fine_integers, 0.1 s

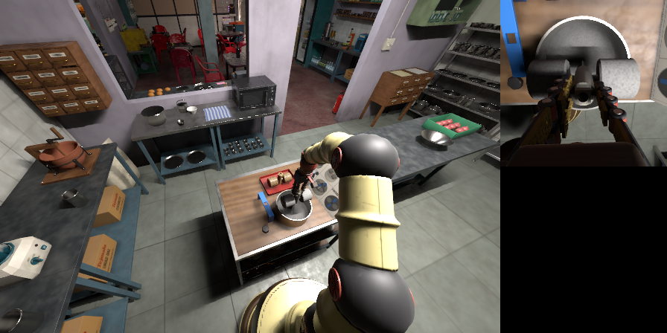R 602 -101 239, 0 0 -100, 33 -94 0, 32. Base. Camera 63 188 1026, 69 -2 -72, -3 -100 0
60219,-10109,23896,30937,5213,-35,3176,0,0,0

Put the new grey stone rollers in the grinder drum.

60130,-10011,24040,30936,5213,-31,0,-1,1,-1
